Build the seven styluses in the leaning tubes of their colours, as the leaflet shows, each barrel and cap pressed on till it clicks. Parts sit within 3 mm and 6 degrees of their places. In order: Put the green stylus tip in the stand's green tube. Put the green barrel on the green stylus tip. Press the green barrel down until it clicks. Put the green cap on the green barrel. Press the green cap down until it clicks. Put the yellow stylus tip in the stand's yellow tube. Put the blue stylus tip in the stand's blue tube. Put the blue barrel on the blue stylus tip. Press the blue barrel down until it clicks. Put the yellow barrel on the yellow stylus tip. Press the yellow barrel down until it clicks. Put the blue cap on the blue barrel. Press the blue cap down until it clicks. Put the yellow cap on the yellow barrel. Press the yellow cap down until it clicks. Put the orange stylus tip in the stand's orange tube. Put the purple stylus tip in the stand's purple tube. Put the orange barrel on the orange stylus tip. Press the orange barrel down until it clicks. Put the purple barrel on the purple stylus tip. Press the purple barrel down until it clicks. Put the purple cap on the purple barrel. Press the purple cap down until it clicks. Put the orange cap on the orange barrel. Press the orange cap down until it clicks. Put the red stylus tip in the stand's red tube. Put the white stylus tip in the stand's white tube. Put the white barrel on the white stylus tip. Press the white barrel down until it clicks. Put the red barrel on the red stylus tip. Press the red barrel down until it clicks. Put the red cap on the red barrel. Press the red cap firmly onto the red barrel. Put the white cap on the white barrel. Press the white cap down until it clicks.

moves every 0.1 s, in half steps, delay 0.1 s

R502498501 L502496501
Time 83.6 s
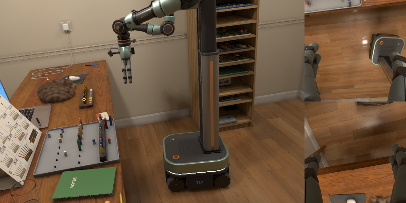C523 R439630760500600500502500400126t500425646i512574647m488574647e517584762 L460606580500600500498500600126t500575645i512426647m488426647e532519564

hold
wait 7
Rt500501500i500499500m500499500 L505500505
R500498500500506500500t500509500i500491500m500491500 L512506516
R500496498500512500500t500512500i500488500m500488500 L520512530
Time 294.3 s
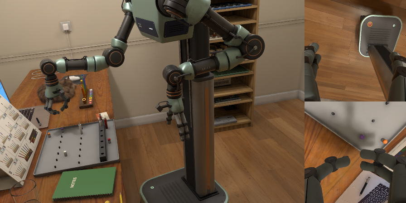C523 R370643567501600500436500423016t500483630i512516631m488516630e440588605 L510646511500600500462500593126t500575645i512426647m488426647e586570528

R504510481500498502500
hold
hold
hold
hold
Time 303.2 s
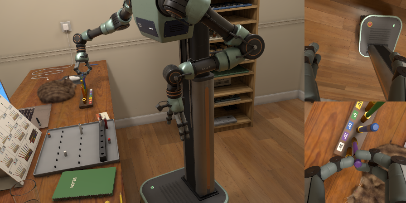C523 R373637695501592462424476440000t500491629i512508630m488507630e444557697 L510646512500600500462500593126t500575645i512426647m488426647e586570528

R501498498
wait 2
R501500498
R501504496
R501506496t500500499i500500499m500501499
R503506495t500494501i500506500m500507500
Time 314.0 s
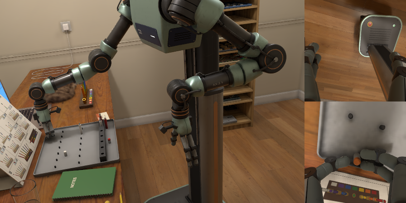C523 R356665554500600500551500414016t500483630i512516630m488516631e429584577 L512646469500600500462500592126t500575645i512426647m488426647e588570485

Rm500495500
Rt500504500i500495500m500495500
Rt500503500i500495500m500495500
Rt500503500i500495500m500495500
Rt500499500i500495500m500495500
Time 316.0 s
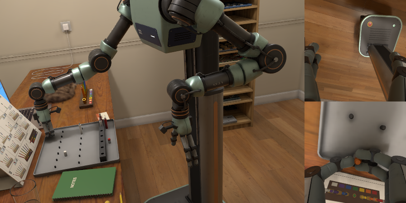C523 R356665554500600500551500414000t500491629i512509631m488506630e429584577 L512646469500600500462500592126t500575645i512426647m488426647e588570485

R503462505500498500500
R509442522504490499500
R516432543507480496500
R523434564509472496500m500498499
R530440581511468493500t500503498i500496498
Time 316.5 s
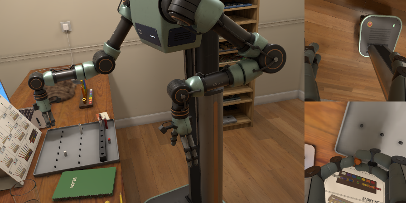C523 R358652560501600504560502420000t500491629i512509631m488506630e432587582 L512646469500600500462500592126t500575645i512426647m488426647e588570485

R532450591511466493500
R532456593511464493500i500495498m500497499
R533460595513464493500
R532464593513464493500
R534468593511466493500
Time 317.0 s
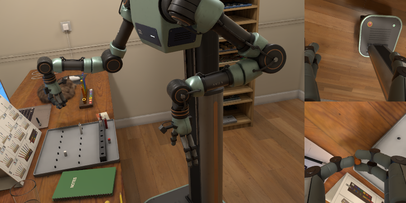C523 R366640585503599515582506444000t500491629i512508631m488505630e439591599 L512646469500600500462500592126t500575645i512426647m488426647e588570485

R534468593511466493500
R532470593513466493500
R533470595513466493500
R533470595511466493500
R533470597511468493500
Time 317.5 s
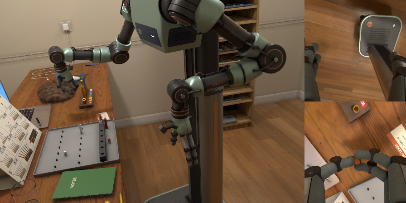C523 R375632611502596527596505474000t500491629i512508631m488505630e446587623 L512646469500600500462500592126t500575645i512426647m488426647e588570485

R533472595511470493500
R531474587511474493500
R524478566507480494500
R516484541503488497500
R507490521
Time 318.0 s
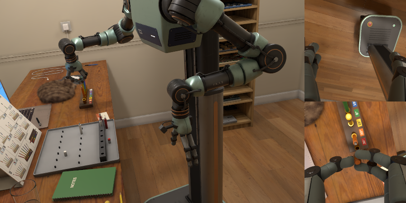C523 R382626634499594535600502499000t500491629i512508631m488505630e451567650 L512646469500600500462500592126t500575645i512426647m488426647e588570485

hold
hold
hold
R502498500502500500500
R502504501
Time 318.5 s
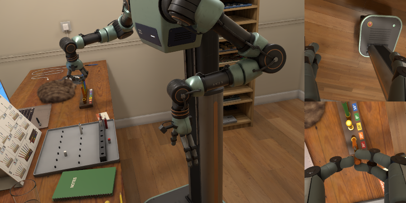C523 R383625635499594535600501500000t500491629i512508631m488505630e452561654 L512646469500600500462500592126t500575645i512426647m488426647e588570485

R500512502504500499500
R499520504506500499500
R497526505
R497526507504500499500
R499522506
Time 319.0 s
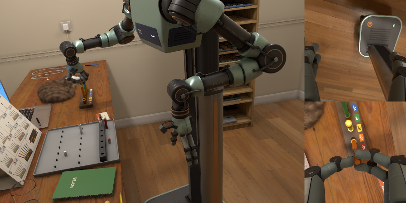C523 R382630637500592538600500500000t500491629i512508631m488505630e453568650 L512646469500600500462500592126t500575645i512426647m488426647e588570485

R499518506502500501500
R499514504
R501510504
R501508504
R500506502
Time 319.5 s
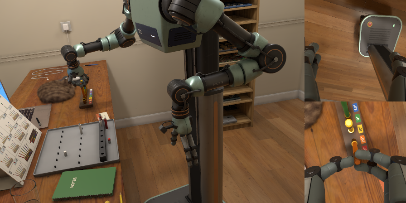C523 R382635638500592540600500500000t500491629i512508631m488505630e454572647 L512646469500600500462500592126t500575645i512426647m488426647e588570485

hold
hold
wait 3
R501496498
hold
hold
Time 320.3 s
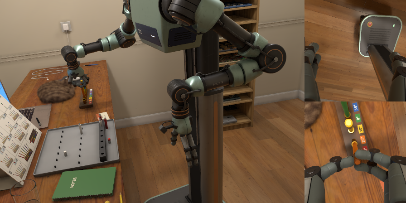C523 R382635638500592540600501500000t500491629i512508631m488505630e454572647 L512646469500600500462500592126t500575645i512426647m488426647e588570485

hold
R502502500
R500506502i500496498m500498499
R500506502t500500499i500499499m500502500
R500506502t500494501i500506500m500508501
R501512504498500500500t500490502i500510500m500511501
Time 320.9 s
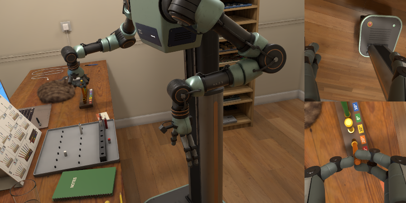C523 R382636639500592540600501500000t500491629i512508630m488505630e454573647 L512646469500600500462500592126t500575645i512426647m488426647e588570485

R502518508497500503500t500490502i500510500m500512501
R503528512493498506500t500494500
R502538516492496508500i500503500
R502546518494498508500t500500499
R502550518497498505500
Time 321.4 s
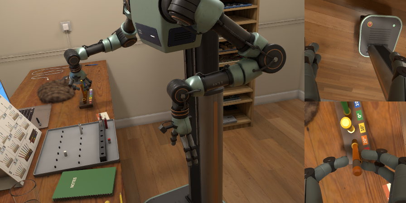C523 R382643641496593536600504501020t500480630i512518630m488518630e456571649 L512646469500600500462500592126t500575645i512426647m488426647e588570485

R499542515
R498530511
R498524509
R500520508
R502518510
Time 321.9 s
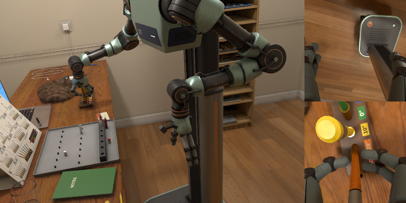C523 R381653645494594534600506502021t500481629i512518630m488518630e458576645 L512646469500600500462500592126t500575645i512426647m488426647e588570485

R503522512
R501524514
R502528516
hold
R503526514
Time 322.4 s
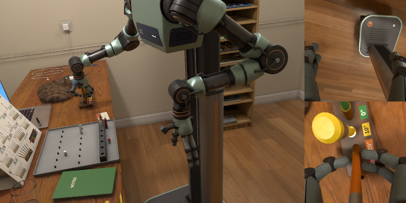C523 R381654645492594535600507502021t500481629i512518630m488518630e458576645 L513646468500600501462499592126t500575645i512426647m488426647e588570485

R504516509
R505504503
R504496501
R505484495t500496500i500504500m500504500
R508458482
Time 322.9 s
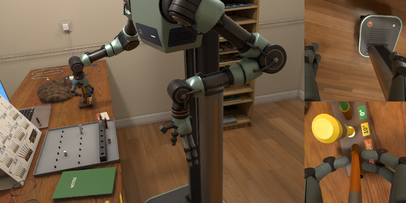C523 R381653645493594534600506502021t500481629i512518630m488518630e458576646 L512646469500600500462500592126t500575645i512426647m488426647e588570485

R510434471m500503500
R511442460
R514466456
R525476467
R535476483
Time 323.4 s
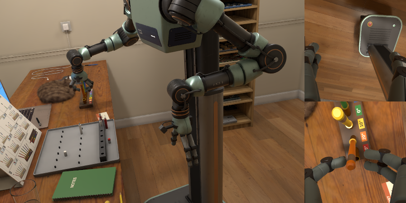C523 R384642637493594534600506502028t500477629i512522630m488522630e458571650 L512646469500600500462500592126t500575645i512426647m488426647e588570485

R529482499
R511490510
R499494515
R496494511
R499498502
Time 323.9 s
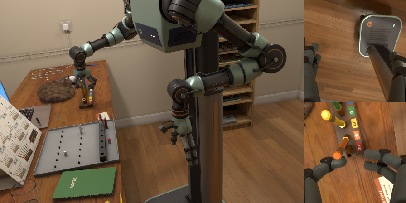C523 R389638637493594534600506502028t500477629i512522630m488522630e458563656 L512646469500600500462500592126t500575645i512426647m488426647e588570485

R503502493
R504502489
R503502487
hold
hold
